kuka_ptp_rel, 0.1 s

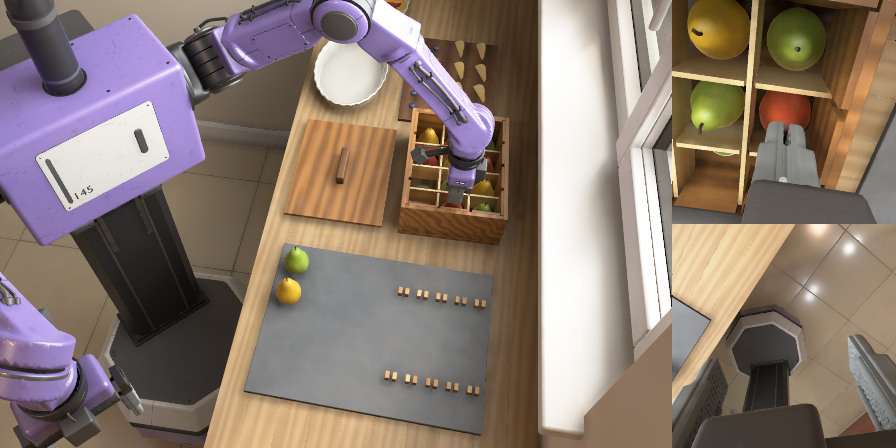R joints 154 4 11 75 21 -97 39, 553 -206 399, 0 0 -100, 0 -100 0, 94. L joints 137 28 -32 92 18 -44 7, 417 563 97, 0 0 -100, 67 -74 0, 3. Torso joints 811. Base. Camera 929 -111 1205, -45 33 -83, 60 80 -1

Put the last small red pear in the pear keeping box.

R: PTP_REL {A1 -0.05, A2 -0.03, A3 0.01, A4 -0.07, A5 0.02, A6 -0.03, A7 0.03}
L: PTP_REL {A1 -0.12, A2 0.07, A3 0.06, A4 -0.11, A5 0.00, A6 0.01, A7 -0.01}
L: GRIP(6.2)
